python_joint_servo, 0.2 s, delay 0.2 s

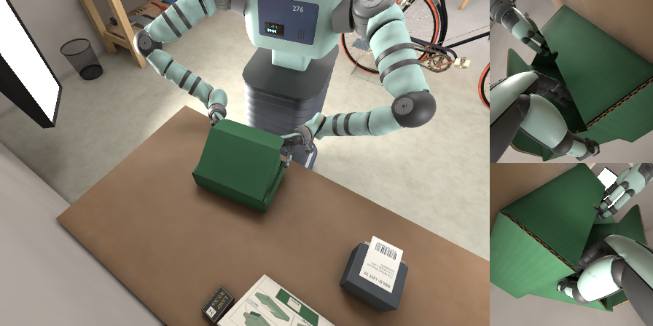R joints 62 52 -108 117 -40 -81 66, 458 -106 93, 100 -5 -5, 6 99 9, 0, tips 12 32 103, 18 40 105, 4 44 105. L joints 71 49 -120 119 -32 -94 74, 443 105 93, 100 6 -5, -6 99 -8, 60, tips 12 -2 104, 17 -75 106, 3 -75 105. Torso joints 247. Base. Camera 883 237 761, -49 -27 -83, -42 91 -5
right.servo_j([1.082, 0.915, -1.878, 2.047, -0.700, -1.406, 1.147])
right.gripper.move(0.000)
right.move_thumb(0.012, 0.032, 0.103)
right.move_index(0.018, 0.040, 0.105)
right.move_middle(0.004, 0.044, 0.105)
left.servo_j([1.236, 0.853, -2.095, 2.084, -0.557, -1.633, 1.285])
left.gripper.move(0.060)
left.move_thumb(0.012, -0.002, 0.104)
left.move_index(0.017, -0.075, 0.106)
left.move_middle(0.003, -0.075, 0.105)
torso.move(0.247)
base.move(0.000, 0.000, 0.000)

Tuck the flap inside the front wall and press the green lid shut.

right.servo_j([1.083, 0.913, -1.878, 2.046, -0.696, -1.405, 1.144])
right.move_thumb(0.016, 0.059, 0.089)
right.move_index(0.014, 0.019, 0.093)
right.move_middle(0.004, 0.042, 0.104)
left.servo_j([1.215, 0.963, -2.180, 2.217, -0.634, -1.708, 1.296])
left.move_middle(0.004, -0.075, 0.105)
